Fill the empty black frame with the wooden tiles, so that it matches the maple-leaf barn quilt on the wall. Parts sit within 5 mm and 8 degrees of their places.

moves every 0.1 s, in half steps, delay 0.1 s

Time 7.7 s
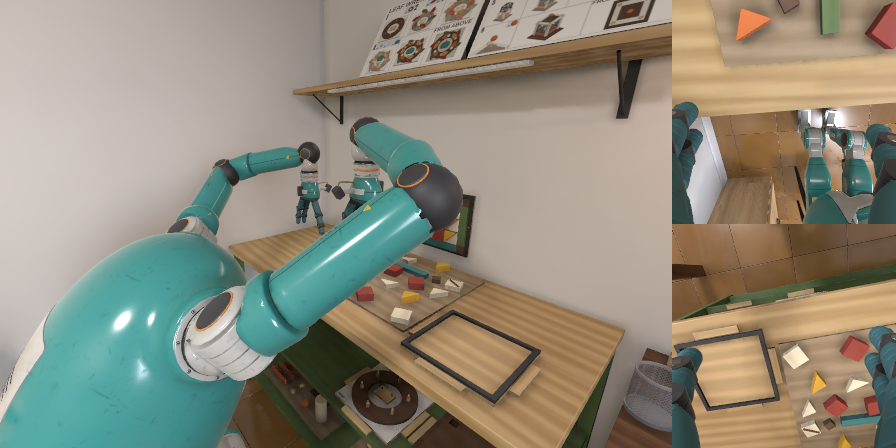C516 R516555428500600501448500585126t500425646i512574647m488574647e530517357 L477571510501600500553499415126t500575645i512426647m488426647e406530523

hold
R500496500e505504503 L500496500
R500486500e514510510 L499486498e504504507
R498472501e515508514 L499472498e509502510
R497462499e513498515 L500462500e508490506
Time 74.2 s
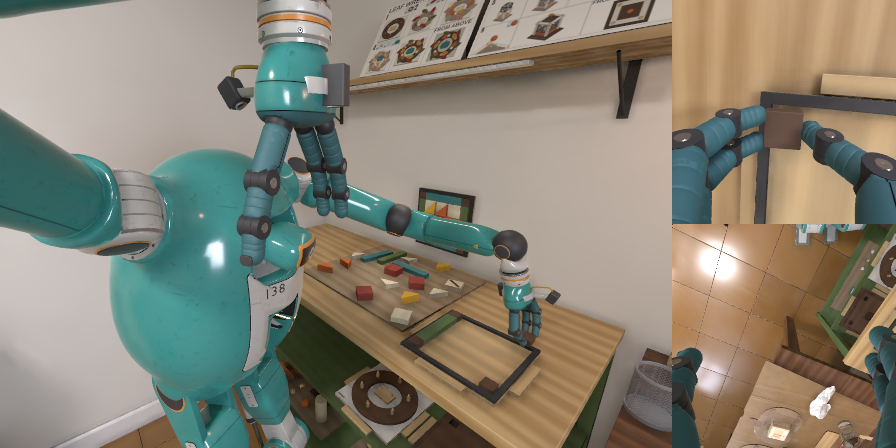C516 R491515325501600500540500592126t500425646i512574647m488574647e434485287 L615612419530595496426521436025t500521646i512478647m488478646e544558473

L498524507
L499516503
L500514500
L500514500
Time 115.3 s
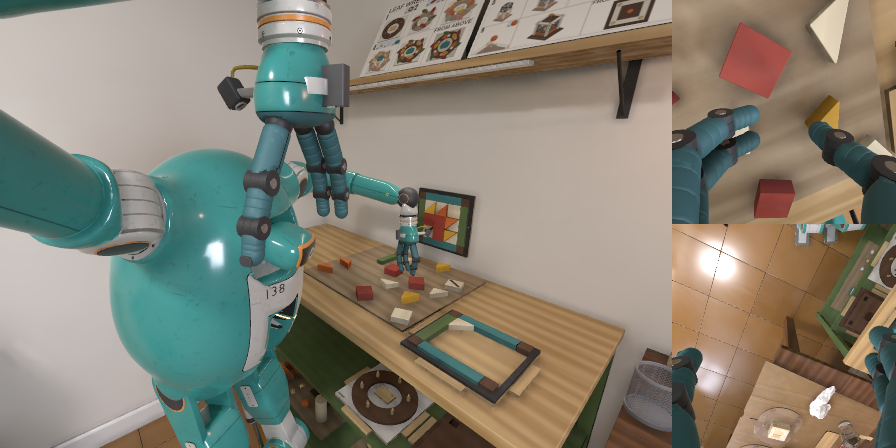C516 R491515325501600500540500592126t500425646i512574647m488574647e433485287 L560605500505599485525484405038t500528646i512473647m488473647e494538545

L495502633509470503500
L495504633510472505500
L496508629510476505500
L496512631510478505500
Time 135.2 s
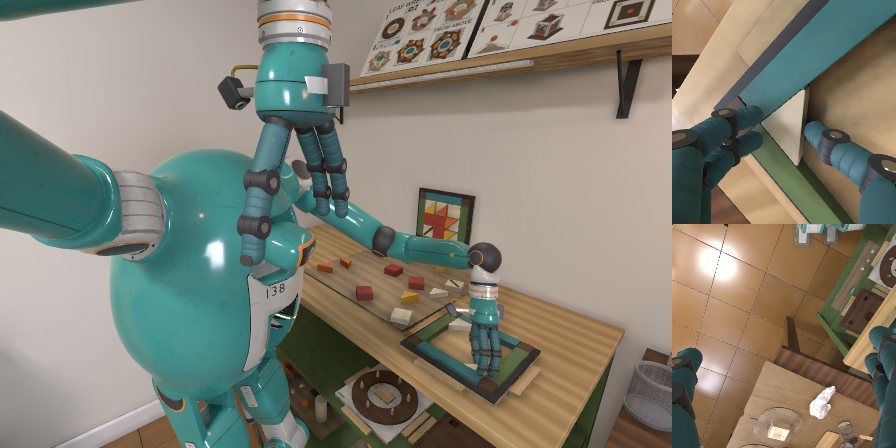C516 R491515325501600500540500592126t500425646i512574647m488574647e434485287 L582619401496594467510534594032t500525645i512476646m488476647e535575475

hold
L501494504
L502484506
L501464504
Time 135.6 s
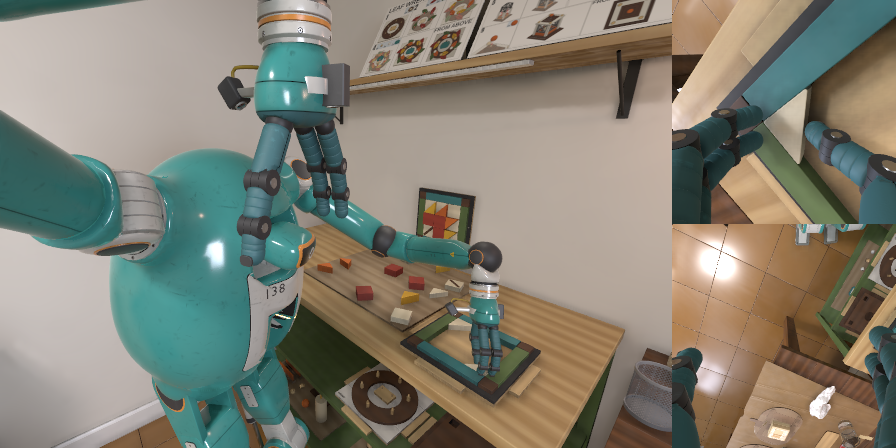C516 R491515325501600500540500592126t500425646i512574647m488574647e434485287 L582617402496594467510534594032t500525645i512476646m488476647e535574475

L497450503502502499500t500504500i500496500m500496499
L490456516508504498500t500513500i500487500m500487499
L478474532516506497500t500513500i500487500m500487499
L460482554525510494500m500490500
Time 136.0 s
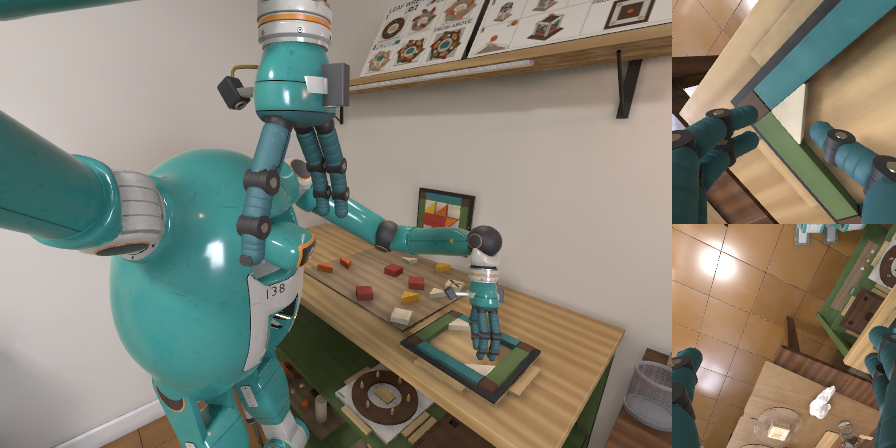C516 R491515325501600500540500592126t500425646i512574647m488574647e434485287 L580609404497596471512530595046t500532645i512469646m488469646e537571477

L448482575534514494500m500495500
L442486585536516495500e503470558
L440492590532516496500e505452572
L437496593518516499500e490462589
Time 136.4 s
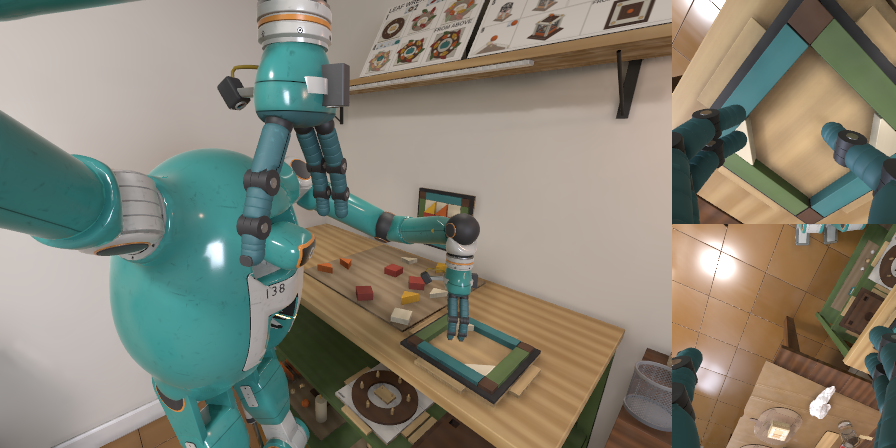C516 R491515325501600500540500592126t500425646i512574647m488574647e434485287 L567605423501600497524503597059t500539645i512463646m488462646e537564491

L435500595506518500500
L437504595501518502500
L440506592499516503500
L447512579499514503500
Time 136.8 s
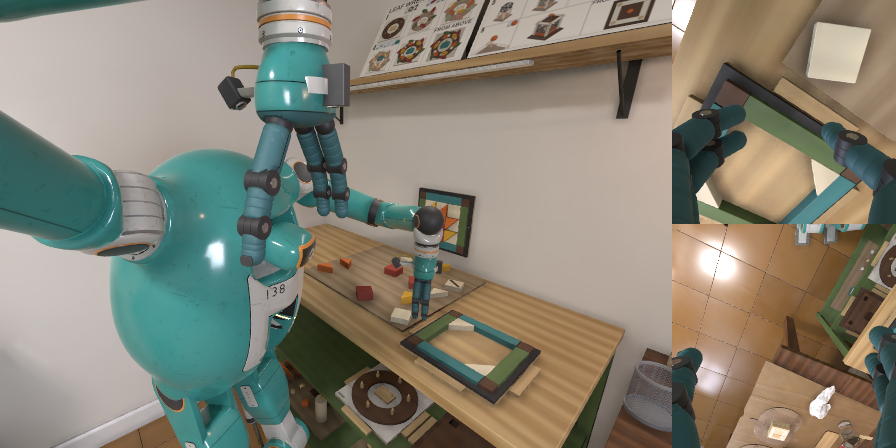C516 R491515325501600500540500592126t500425646i512574647m488574647e434485287 L555606442501600500535500594059t500539645i512462646m488462646e531561508

L457516564501510502500
L470514545501506502500
L481510527500506500500
L493504513
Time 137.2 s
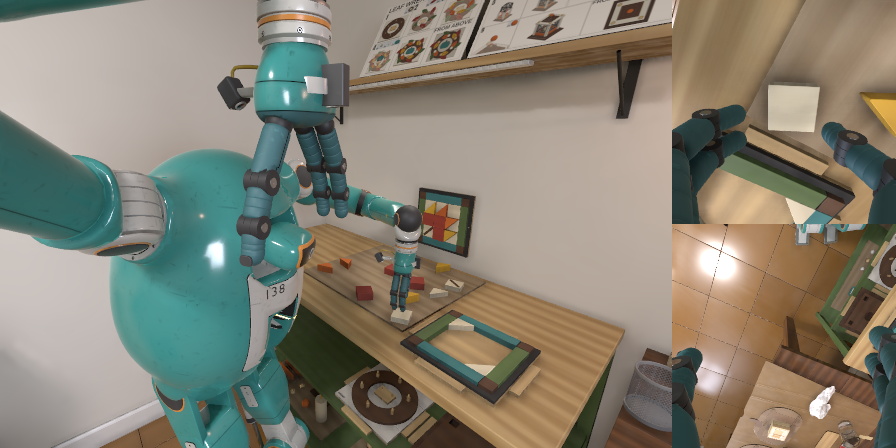C516 R491515325501600500540500592126t500425646i512574647m488574647e434485287 L546609455500600500543500590059t500539645i512462646m488462646e520555524

L499502504
hold
hold
L506508500502498499500
L511518501502496499500
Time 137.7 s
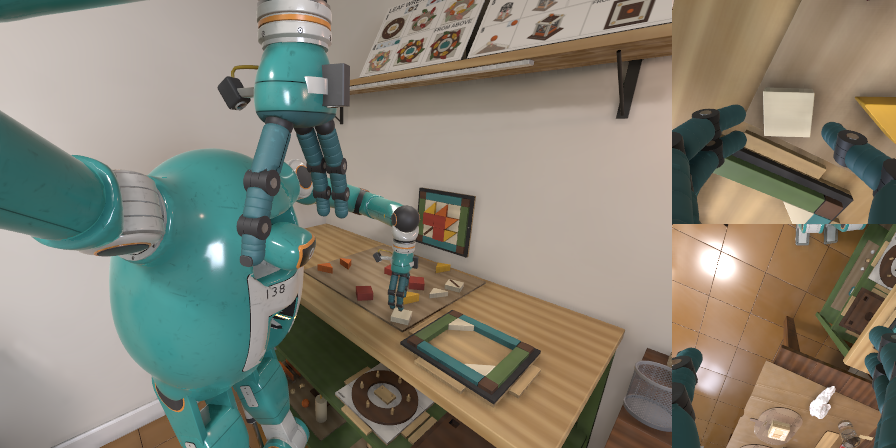C516 R491515325501600500540500592126t500425646i512574647m488574647e434485287 L546609455500600500543500590059t500539645i512462646m488462646e520555525

L509526501
L504530501
L500532500
L497534499t500499500
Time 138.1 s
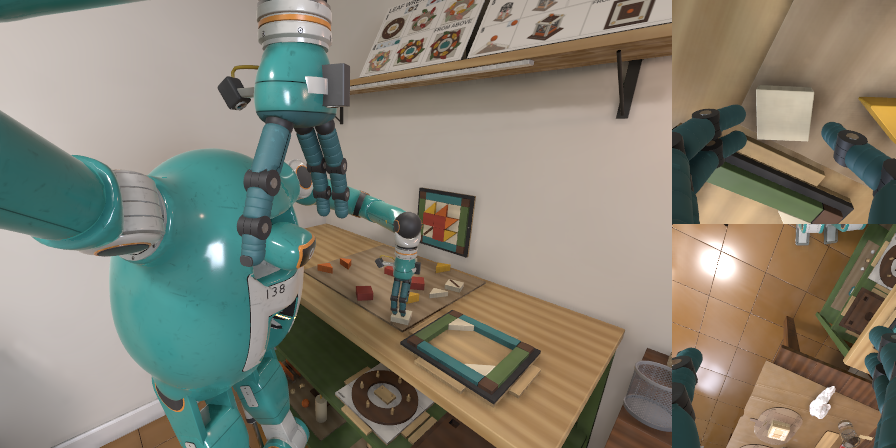C516 R491515325501600500540500592126t500425646i512574647m488574647e434485287 L548615456500600501541499591059t500539645i512462646m488462646e519559524

L500526500t500496500i500503500m500503500
L500516500t500499500i500500501m500500501
L500508500t500496500i500503500m500503500
Lt500501500i500501500m500501500
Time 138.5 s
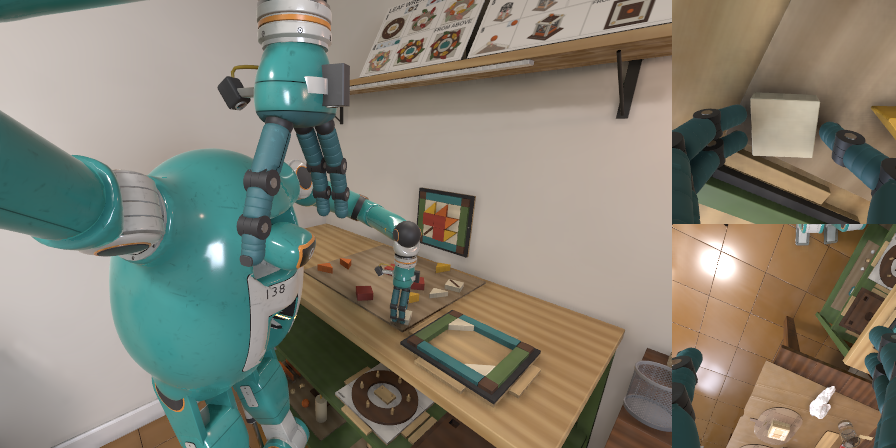C516 R491515325501600500540500592126t500425646i512574647m488574647e434485287 L547620455501600501542499591056t500537645i512463647m488463647e518561523

Li500501500m500501500
Lt500496500i500504500m500504500
Li500505500m500505500
Lt500495500i500505500m500505500
Lt500499500i500505500m500505500
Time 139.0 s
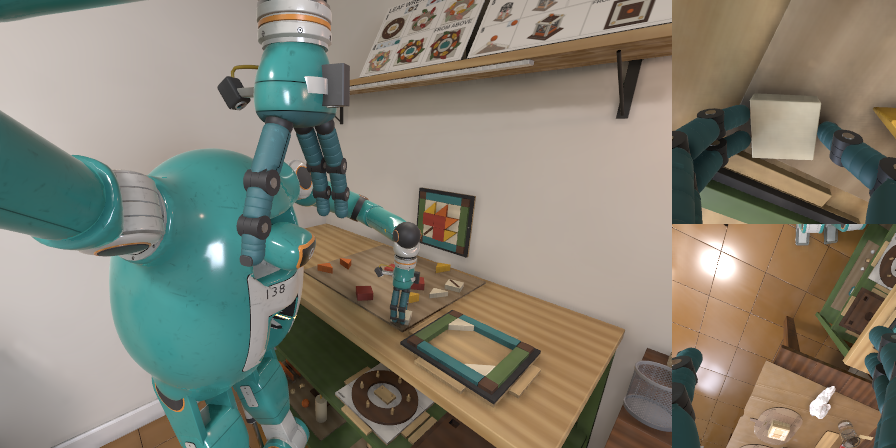C516 R491515325501600500540500592126t500425646i512574647m488574647e434485287 L547620456501600501542499591050t500534645i512467647m488466647e518561523

Lt500498500i500501500m500501500
Lt500493499i500504499m500504499
Lt500489498i500506499m500506499
Lt500489497i500507498m500507498
L500498500t500489497i500508498m500508498
L500488500i500509498
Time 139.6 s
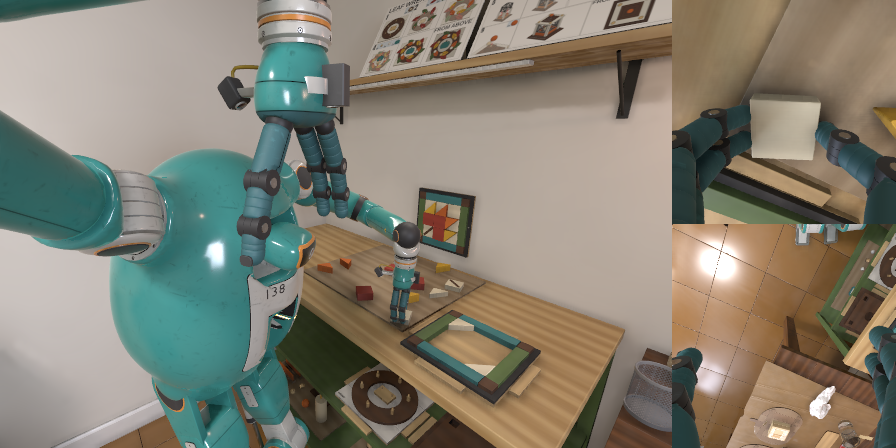C516 R491515325501600500540500592126t500425646i512574647m488574647e434485287 L547620456501600501542499591047t500532645i512468647m488468647e518561523

L500476500
L500464500
L500458500
L500460500
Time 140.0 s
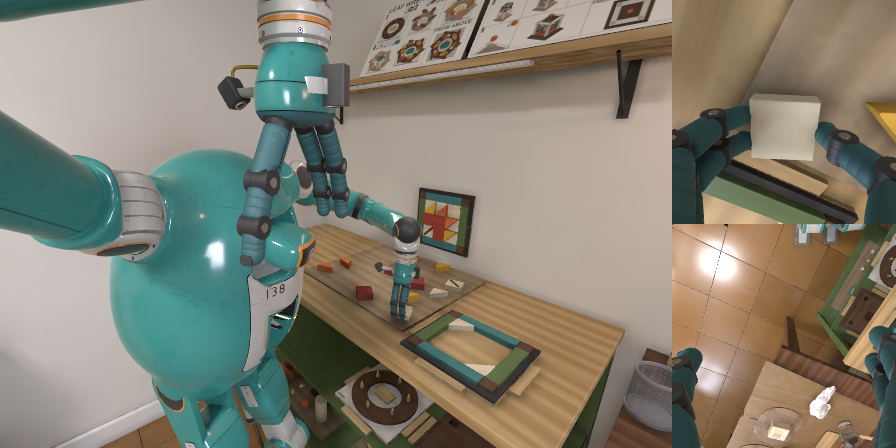C516 R491515325501600500540500592126t500425646i512574647m488574647e434485287 L547615456501600500542499591046t500532645i512468646m488468646e519558524

L500470500
L500484500
L500494500
hold
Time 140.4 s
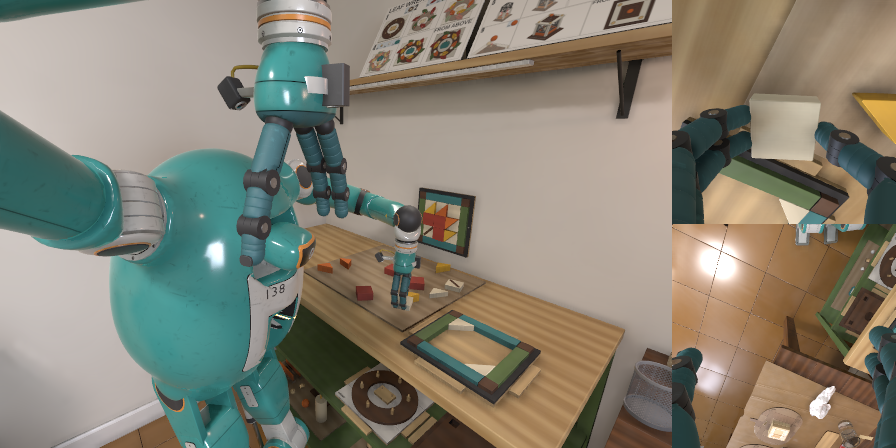C516 R491515325501600500540500592126t500425646i512574647m488574647e434485287 L547609455501600500541499591046t500532645i512468646m488468646e520555524

hold
L519494488502504499500
L542488474503510497500
L571486457506518494500
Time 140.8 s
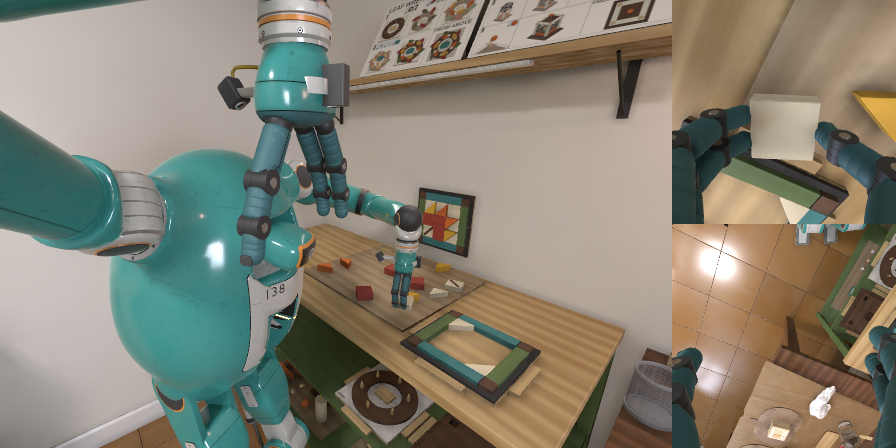C516 R491515325501600500540500592126t500425646i512574647m488574647e434485287 L549608455501600501543499590046t500532645i512468646m488468646e522556523

L589488443508524491500
L603494435510528491500
L607502433510530493500
L608508431512530492500
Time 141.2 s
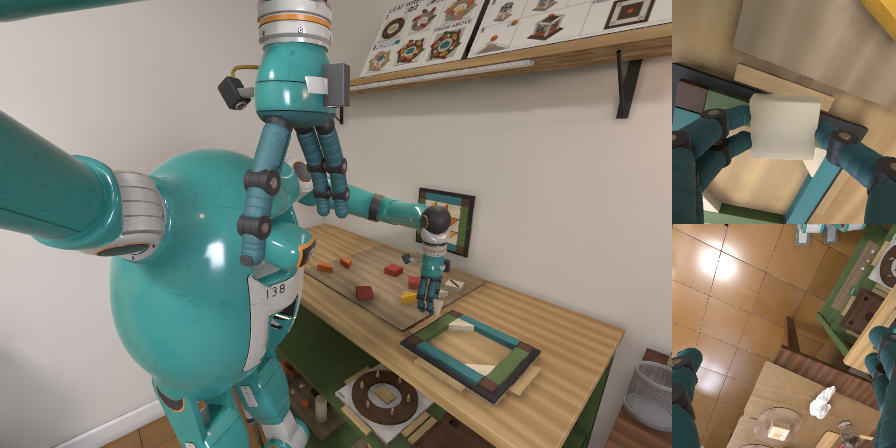C516 R491515325501600500540500592126t500425646i512574647m488574647e434485287 L571606441507600507559490580046t500532645i512468646m488468646e537557501

L607512432512528490500
L593516442510524491500
L574520454508520493500
L551520470505514494500
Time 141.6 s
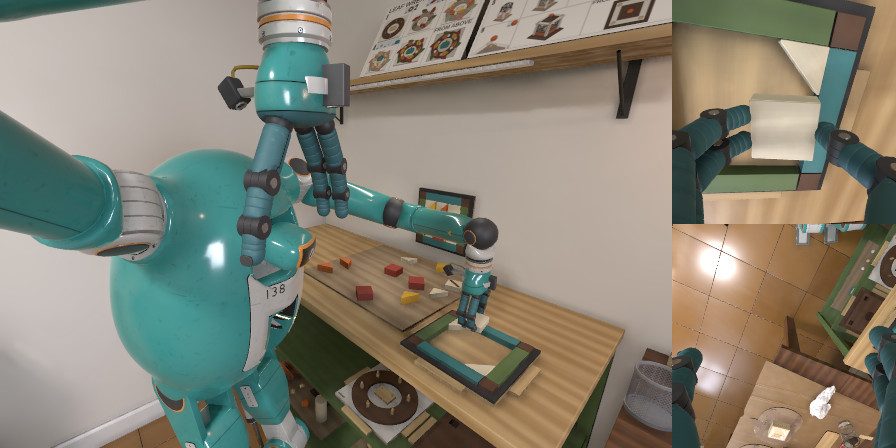C516 R492515325501600500540500592126t500425646i512574647m488574647e434485287 L592609428513598513573481566046t500532645i512468646m488468646e545555480

L533516479503510497500
L516510491501504497500
hold
hold
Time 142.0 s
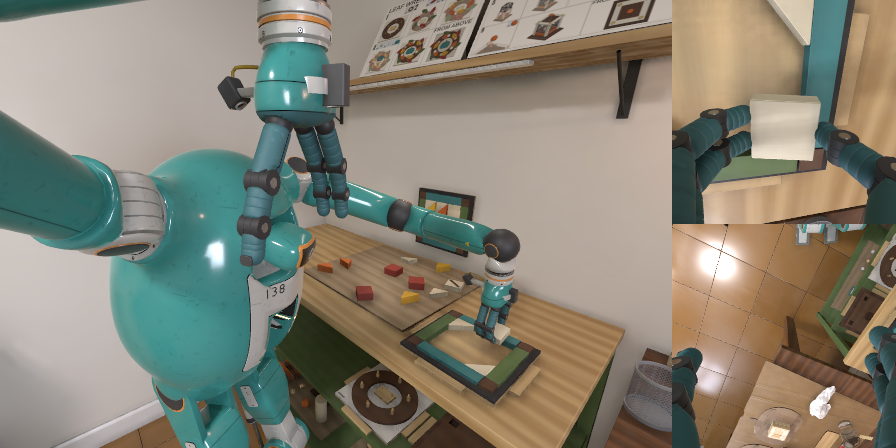C516 R491515325501600500540500592126t500425646i512574647m488574647e434485287 L599611424515598515576479561046t500532645i512468646m488468646e545555475

hold
L508500485497502497500
L515502474494502495500
L511506482
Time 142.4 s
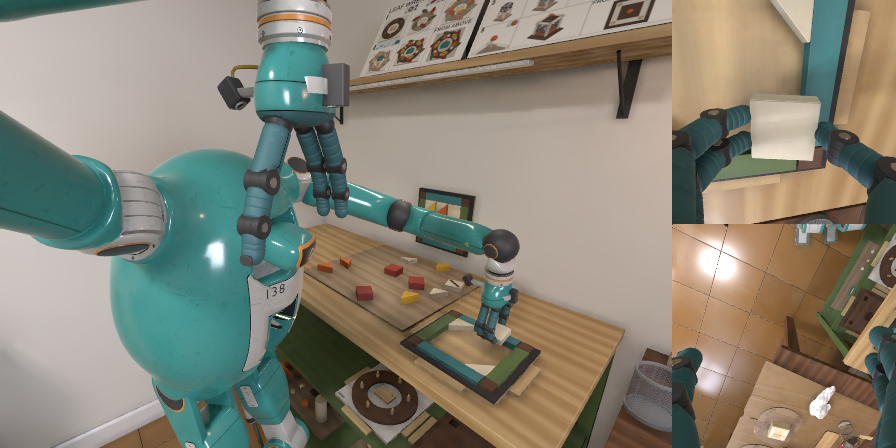C516 R491515325501600500540500592126t500425646i512574647m488574647e434485287 L599611423517598513576478561046t500532645i512468646m488468646e545555475

L502510493
L500512500
L501512502
L500516500
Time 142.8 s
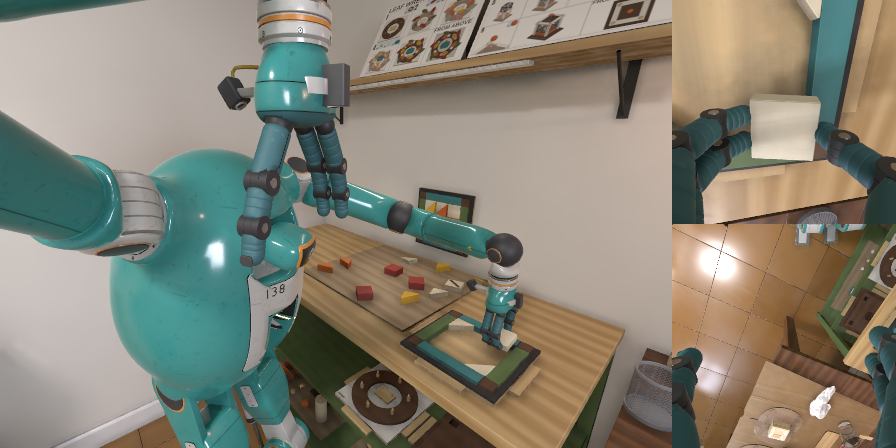C516 R491515325501600500540500592126t500425646i512574647m488574647e434485287 L601613421518598512576479561046t500532645i512468646m488468646e545555472

L497520499
L498518501
L500512500
L504506499
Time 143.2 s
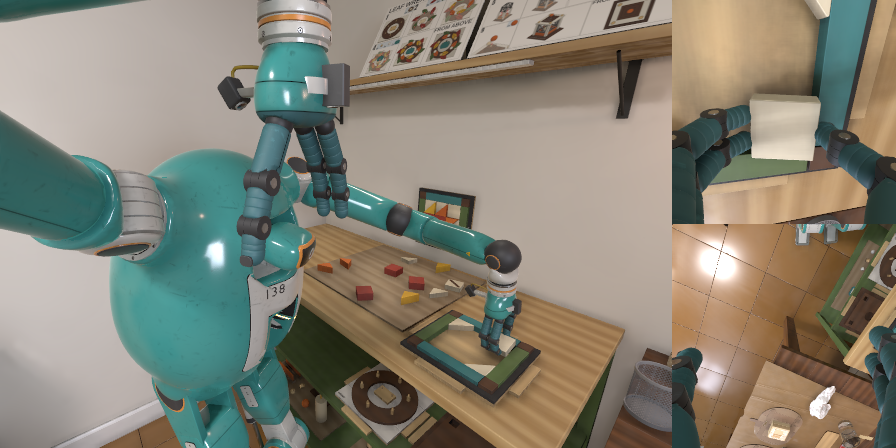C516 R491515325501600500540500592126t500425646i512574647m488574647e434485287 L601617421518598512576478561046t500532645i512468646m488468646e545557472

L506504498
L503504497
L501506497t500492499i500506499m500506499
Lt500497500i500502500m500502500
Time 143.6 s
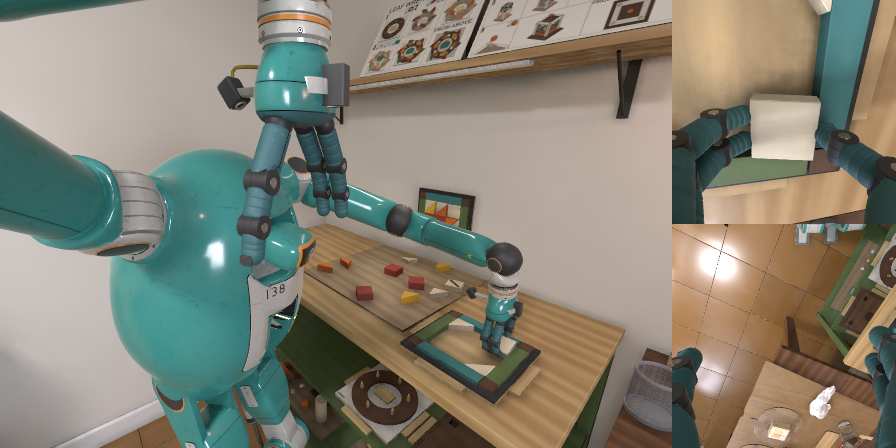C516 R491515325501600500540500592126t500425646i512574647m488574647e434485287 L601618421518598512576478561046t500532645i512468646m488468646e545557471

Lt500501500i500499500m500499500
Lt500502500i500498500m500498500
Lt500502500i500497500m500497500
hold
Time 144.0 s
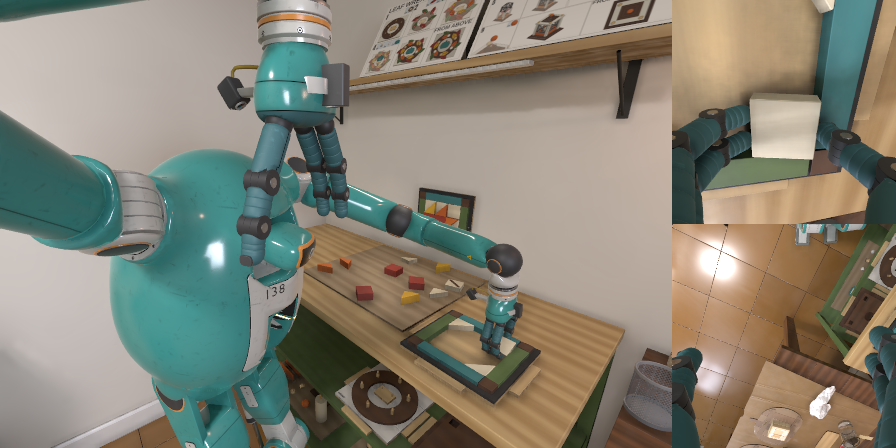C516 R491515325501600500540500592126t500425646i512574647m488574647e434485287 L601619420518598512576478561050t500534645i512467647m488467647e545557471

Li500499500
L503500503t500501500
L506500505
L504498505t500501500
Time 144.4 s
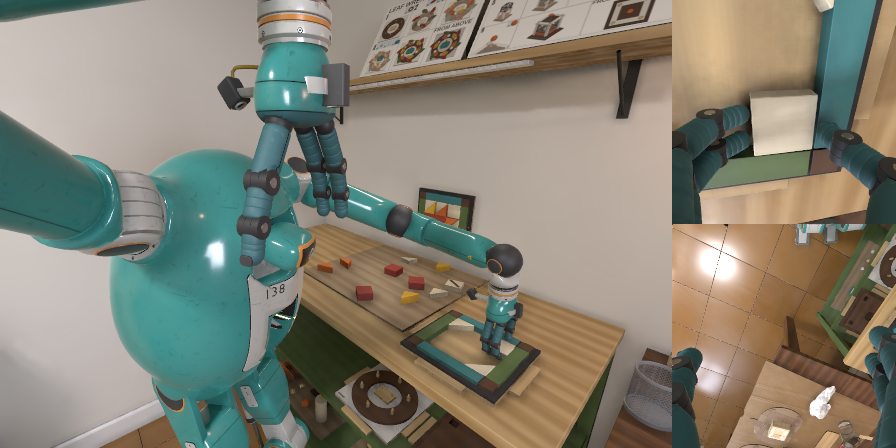C516 R491515325501600500540500592126t500425646i512574647m488574647e434485287 L602619421518598512576479561052t500535646i512465647m488465647e545557471

Lt500501500
L500500500
hold
hold
L497494499
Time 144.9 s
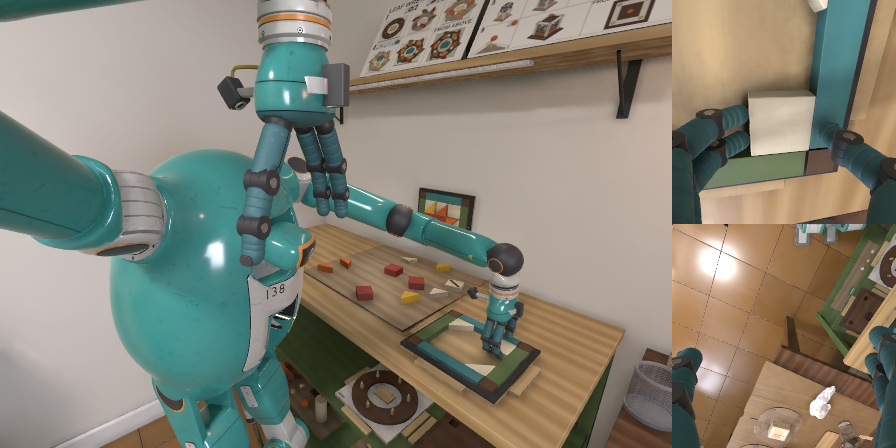C516 R491515325501600500540500592126t500425646i512574647m488574647e434485287 L602619421518598512576479561054t500536645i512465647m488465647e545557471

L495484497
L497462497
L499450498
L500464500
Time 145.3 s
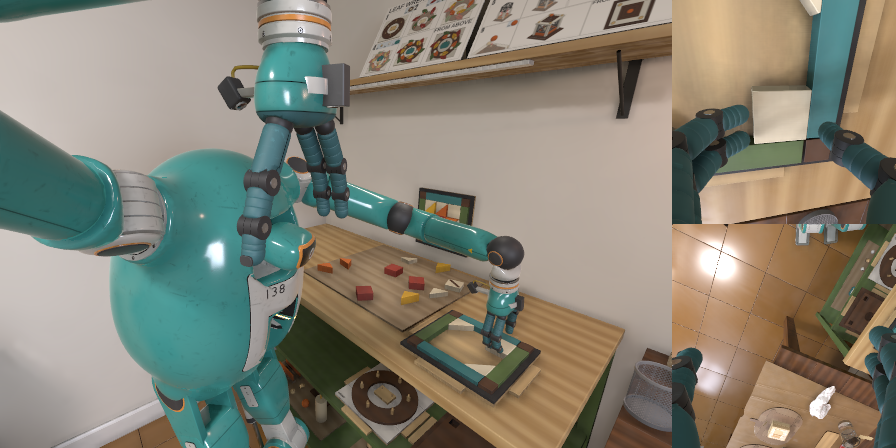C516 R491515325501600500540500592126t500425646i512574647m488574647e434485287 L602613420518598512576478561054t500536645i512465647m488465647e545556472

hold
hold
hold
hold
Le494514495
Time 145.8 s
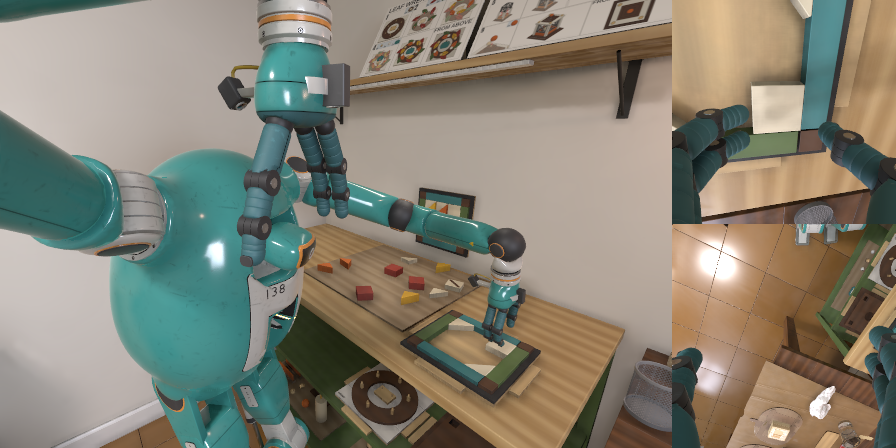C516 R491515325501600500540500592126t500425646i512574647m488574647e434485287 L602610421518598512576479561054t500536645i512465647m488465647e546554472

Le489528491
L500500500e486534488
Le487532485
Le488526489
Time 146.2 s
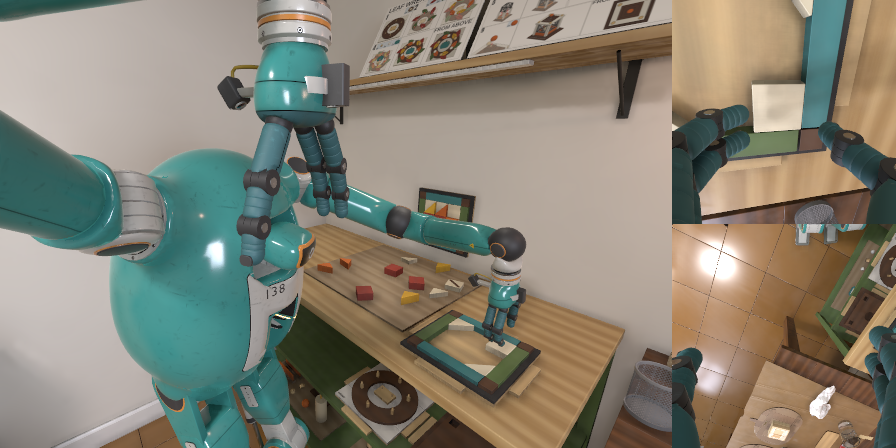C516 R491515325501600500540500592126t500425646i512574647m488574647e434485287 L602610420518598512576479561054t500536645i512465647m488465647e544558470

hold
hold
hold
L497496524499496503500t500495500i500505500m500505500
